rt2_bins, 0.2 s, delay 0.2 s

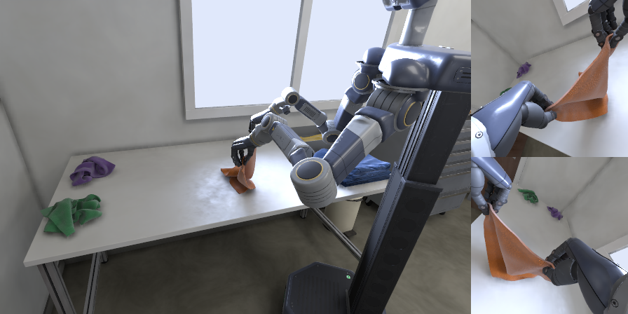R 505 -123 1030, 11 4 -99, 95 30 12, 0, tips 17 42 123, 22 54 126, 3 48 125, -13 47 121, -28 49 109. L 508 82 1007, 6 -11 -99, -95 30 -9, 0, tips 16 -39 125, 22 -51 126, 4 -49 126, -13 -47 122, -28 -49 110. Base. Camera 285 961 1491, 25 -85 -46, -95 -30 4

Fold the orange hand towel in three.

0 114 135 116 127 133 128 255 128 128 128 128 128 128 128 128 128 128 128 128 128 128 128 113 137 126 131 130 128 255 128 128 128 128 128 128 128 128 128 128 128 128 128 128 128 128 128 128
